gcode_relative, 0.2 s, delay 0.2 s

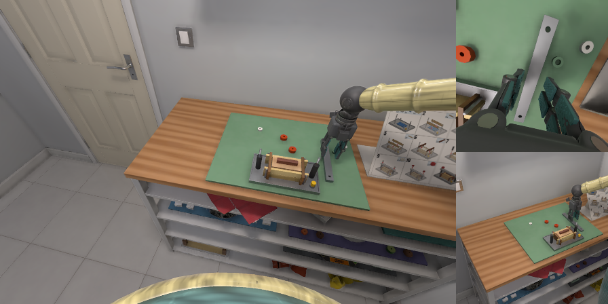R 748 -381 64, 0 0 -100, -19 -98 0, 40. Base. Camera 133 3 641, 71 3 -70, 5 -100 0

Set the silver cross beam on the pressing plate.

G91 G1 X0.2 Y0.4 Z-5.6
